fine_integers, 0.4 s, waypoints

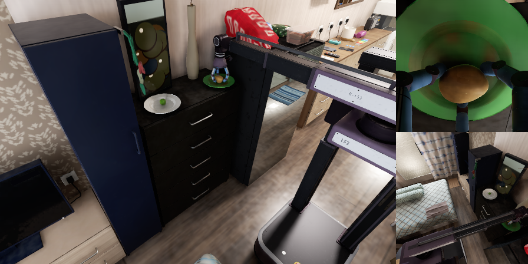R 22 -893 1058, 0 0 -100, 56 83 0, 51, tips 0 -33 146, 32 19 146, -26 15 146. Camera 980 62 1719, -49 -60 -64, -77 63 -1
2155,-89252,105802,-9134,-30022,-28,5066,0,-3337,14629,3180,1858,14638,-2559,1525,14607

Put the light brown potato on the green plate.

2164,-89265,105780,-9131,-30013,-25,6419,0,-4145,14653,3880,2271,14658,-3350,2027,14633
